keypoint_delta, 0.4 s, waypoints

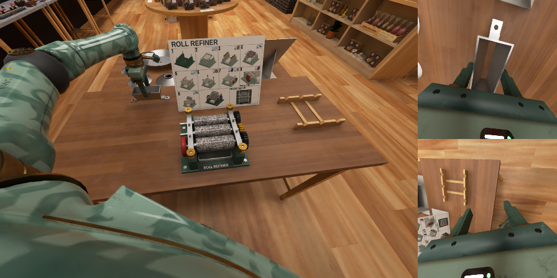R 527 173 178, 14 94 31, 43 22 -87, 71. L -296 408 572, 0 100 0, 11 0 -99, 59. Base. Camera 1320, 0 82 58, 100 0 0

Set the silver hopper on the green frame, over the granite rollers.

R500500500 L589385433499500510501500490 B500500500
